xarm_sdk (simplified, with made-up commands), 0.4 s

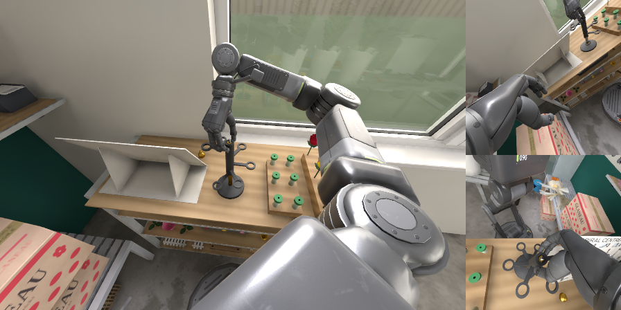R 359 -244 261, -16 -23 -96, -31 93 -17, 31, tips 15 22 124, 24 68 126, 6 69 126, -10 43 57, -22 41 51. L 313 300 401, 0 0 -100, -71 71 0, 46, tips 15 -16 124, 24 -77 126, 6 -77 125, -10 -40 66, -22 -39 60. Base. Head -35 47. Camera 57 -46 590, 56 -40 -73, -58 -82 0
right.set_servo_cartesian([358.7, -244.1, 261.3, -170.1, -12.5, -163.6])
right.set_gripper_position(276)
right.move_thumb(14.8, 22.4, 124.4)
right.move_index(23.6, 68.0, 125.5)
right.move_middle(6.0, 69.3, 125.6)
right.move_ring(-9.8, 42.7, 56.5)
right.move_little(-21.8, 41.5, 51.1)
left.set_servo_cartesian([312.6, 299.8, 401.4, -180.0, -0.2, -134.9])
left.set_gripper_position(410)
left.move_thumb(15.1, -15.8, 124.2)
left.move_index(23.9, -77.3, 125.5)
left.move_middle(6.2, -77.1, 125.1)
left.move_ring(-9.9, -40.2, 66.4)
left.move_little(-21.6, -38.8, 59.6)
base.move(0.0, 0.0, 0.0)
head.move(-35.3, 46.5)

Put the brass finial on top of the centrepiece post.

right.set_servo_cartesian([359.1, -243.5, 264.7, -170.0, -12.5, -163.6])
right.set_gripper_position(334)
right.move_thumb(14.8, 20.5, 124.4)
right.move_index(23.6, 71.7, 125.5)
right.move_middle(5.9, 73.7, 125.6)
right.move_ring(-9.8, 40.7, 63.5)
right.move_little(-21.9, 40.2, 56.5)
left.set_servo_cartesian([312.7, 300.0, 401.3, -180.0, -0.2, -134.9])
left.set_gripper_position(409)
left.move_thumb(15.3, -16.4, 125.0)
left.move_middle(6.2, -77.9, 125.9)
left.move_ring(-10.0, -40.5, 66.0)
left.move_little(-21.4, -38.7, 59.7)
